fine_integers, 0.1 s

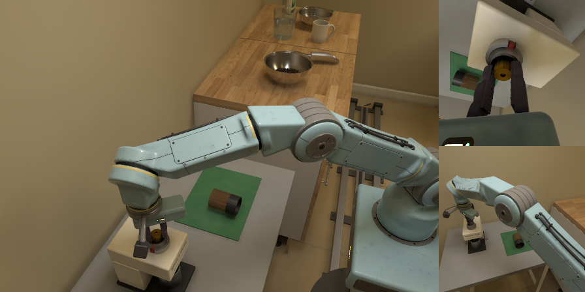R 625 375 202, 0 1 -100, 79 62 0, 22. Base. Camera 340 717 813, 27 -71 -65, -94 -35 0
62490,37545,20169,-13718,-28208,-65,2171,0,0,0

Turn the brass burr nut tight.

62703,36980,20069,-19707,-24331,13,0,0,-16,0
